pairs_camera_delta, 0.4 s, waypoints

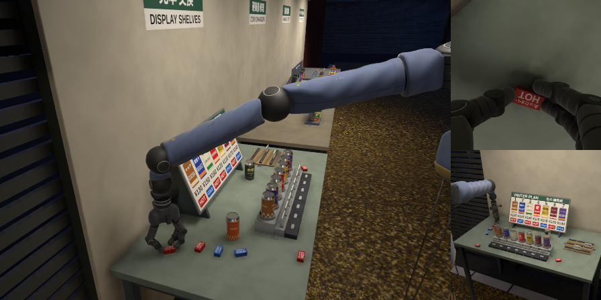R -218 354 1172, 1 93 38, 85 -21 49, 30, tips 0 -26 175, 15 19 175, -15 33 178. Base. Camera 797, -1 -92 -38

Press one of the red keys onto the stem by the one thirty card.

position x=+12 y=-21 z=-7 rotation rx=+0.2 ry=+2.0 rz=+0.8 grip=-22 thumb thumb_x=+0 thumb_y=+23 thumb_z=-8 index index_x=+0 index_y=-10 index_z=-3 middle middle_x=+0 middle_y=-29 middle_z=-8 | base forward=+0 left=+0 turn_left=+0.0
